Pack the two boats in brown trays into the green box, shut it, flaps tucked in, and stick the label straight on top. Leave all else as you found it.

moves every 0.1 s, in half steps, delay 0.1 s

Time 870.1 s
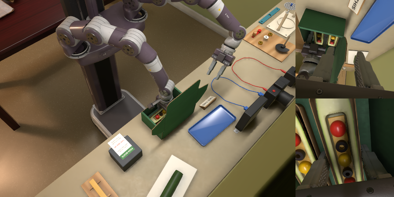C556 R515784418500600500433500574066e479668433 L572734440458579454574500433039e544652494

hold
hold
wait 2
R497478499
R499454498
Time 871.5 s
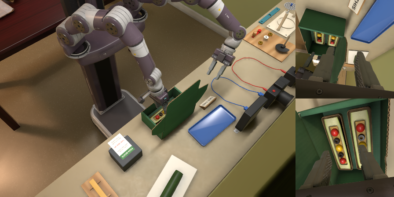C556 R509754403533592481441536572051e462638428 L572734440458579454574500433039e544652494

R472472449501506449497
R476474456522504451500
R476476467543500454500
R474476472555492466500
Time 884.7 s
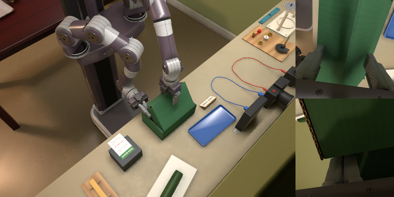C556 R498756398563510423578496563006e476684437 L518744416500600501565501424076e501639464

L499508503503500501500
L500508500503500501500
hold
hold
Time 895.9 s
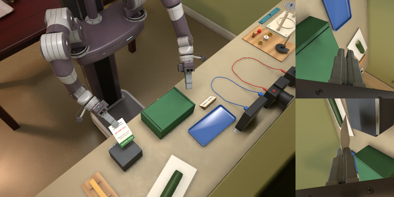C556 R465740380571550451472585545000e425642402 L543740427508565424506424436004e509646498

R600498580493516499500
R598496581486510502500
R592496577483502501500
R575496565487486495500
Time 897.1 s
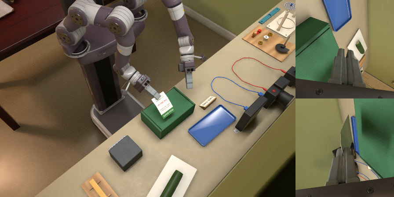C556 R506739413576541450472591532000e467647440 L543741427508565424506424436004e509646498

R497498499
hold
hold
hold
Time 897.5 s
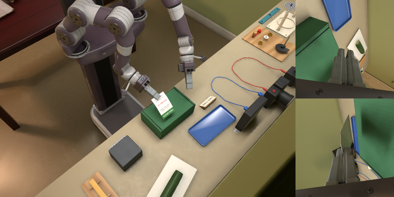C556 R506739412576541450472591532000e467647440 L543741427508565424506424436004e509646498

R496500500
hold
hold
hold
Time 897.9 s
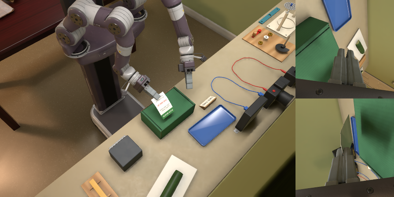C556 R506740412576541450472591532000e467647439 L543741427508565424506424436004e509646498

R509506509497498497500
R519516518496498495500
R524528524493500494500e534548526
R526534528492498493500e539560528 L497500499
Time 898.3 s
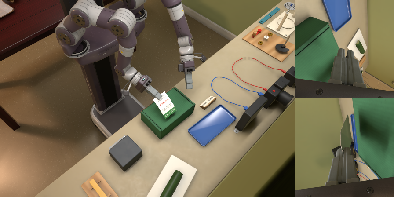C556 R510743415578537449475592529000e472653443 L543740427508565424506424436004e509646498

R517538523491498491500 L486506489
R502540514492500493500 L474514472
R493538508492500493500 L461524456
R492536506492500493500 L448532444
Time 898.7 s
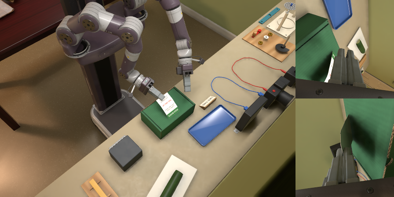C556 R512752419580529447480595523000e477667447 L539744421508565424506424436004e507650495

R492530506493500494500 L444536440e485532456
R492524506493500494500 L445536441498502501500
R494520505493500494500 L449536446
R494516505496500495500 L457536454
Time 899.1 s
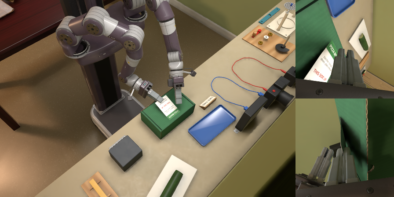C556 R511758420581523446484597518000e478678448 L528753409507565424506424436004e503658486

L472538473
L490536492
R499498503 L498528501
L499518503
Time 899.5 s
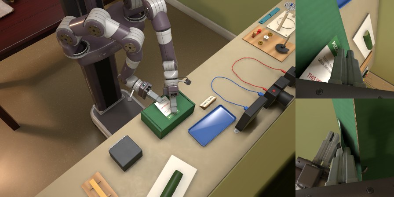C556 R511759420581522446485597517000e478680449 L525760405507564424506423436004e502665482

L499508503
hold
hold
hold
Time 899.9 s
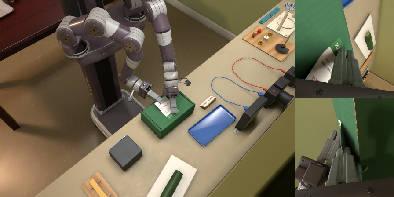C556 R511759420581522446485597517000e478680449 L525761405507564423506423436004e502666482

hold
R498498501500500500512
hold
hold
hold
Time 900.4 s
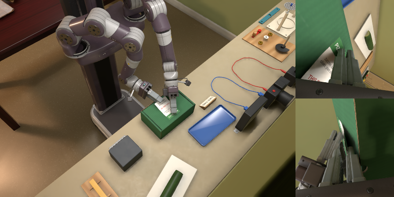C556 R511759420581522446485597517012e478679449 L525761405507564423506423436004e502666482

R492498506
R480494514
R468488517500500500503
R461484515503500501500
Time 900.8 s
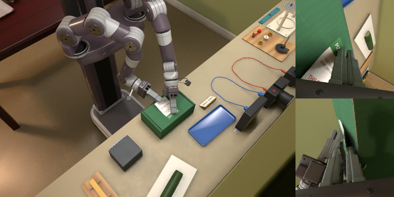C556 R508758422581522446485597517013e477679451 L525761405507564423506423436004e502666482

R454476501508500503520
R444466479514500511500
R436458461516502517521 L497496503
R432454452518506520500 L493482508
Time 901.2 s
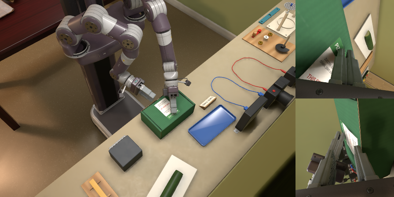C556 R497752420579531448479595524049e473668442 L525761405507564423506423436004e502666482

R432454452517512523517 L480478520
R435458457513518525500 L467484535
R440462464510520526515 L468498536
R445464466509522525500 L478510525
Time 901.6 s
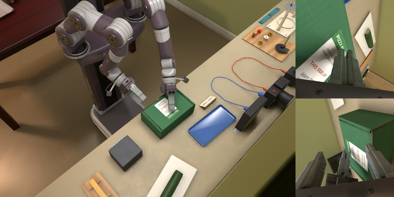C556 R483743410567550445466586538087e462647431 L520758410508564424506423436004e499661487

R456472470507520521505 L491516513
R470482478504512514500 L496518506
R483490488501508508500 L497512503
R493494494e496490506 L496504502e515488471
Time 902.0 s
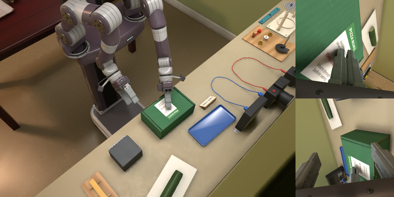C556 R475739405553561441460579546094e457636431 L518762413507564424506423436004e499664487

Re499500503 L495496504e515478471
L493482508
L483476516
L473484532
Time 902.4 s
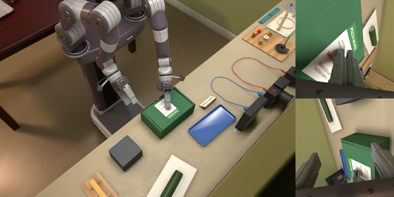C556 R474738404552561440460579546094e456635431 L517759413508564424506423436004e499658484

L472498535
L481510522
L491518509
L495520504501500502500
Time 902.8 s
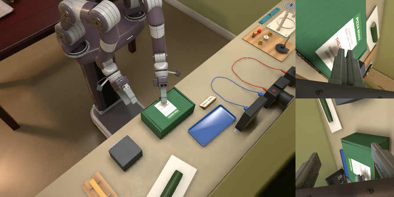C556 R474738405552561440460579546094e456635431 L513760419508564424506423436004e497659486

L497514503
L497504503
hold
hold
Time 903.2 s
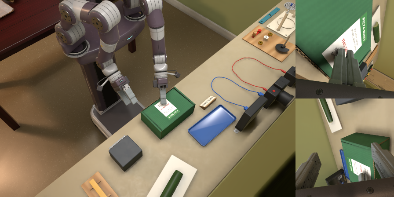C556 R474738405552561440460579546094e456635431 L512762419507564424506423436003e498660486

hold
hold
R499498503 L495484504
L495464509502500499513
L505446522500500500500
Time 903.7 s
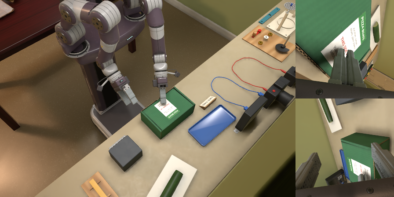C556 R474738405552561440460579546094e456635432 L512758420508565424506424436006e497656487

L518440540500500500535
L533442558
L544448572500500500524
L551452578
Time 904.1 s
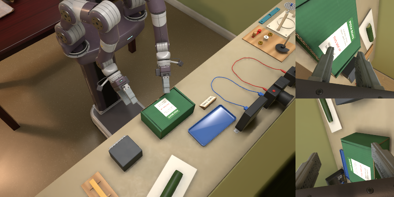C556 R474738405552561440460579546094e456635432 L518746432508564424506423436066e499644497

L551452578500500500521
L545454576
L541458571502500499507
L530468552
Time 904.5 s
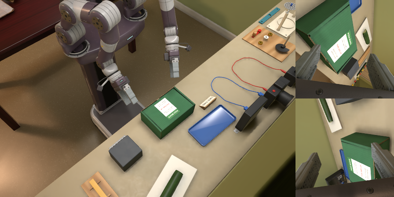C556 R474738405552561440460579546094e456635431 L528737447507564424506423436094e504635508

L518480531
L509490516
hold
hold
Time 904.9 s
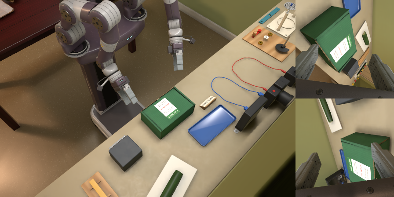C556 R474738405552561440460579546094e456635432 L531734451507565424506424436094e505632510

hold
hold
hold
L498498501
L497498499
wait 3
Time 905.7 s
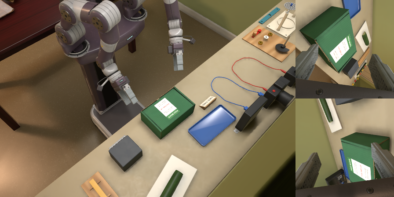C556 R474738405552561440460579546094e456635432 L531734451507565424506424436094e504632510

hold
hold
hold
hold
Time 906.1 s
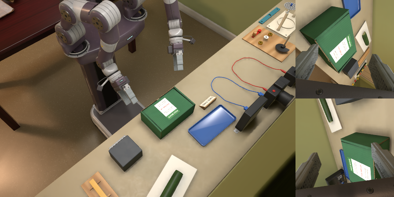C556 R474738405552561440460579546094e456635432 L531734451507565424506424436094e504632510

hold
hold
hold
hold
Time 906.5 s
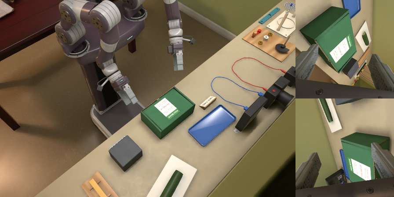C556 R474738405552561440460579546094e456635432 L531734451507565424506424436094e504632510

done
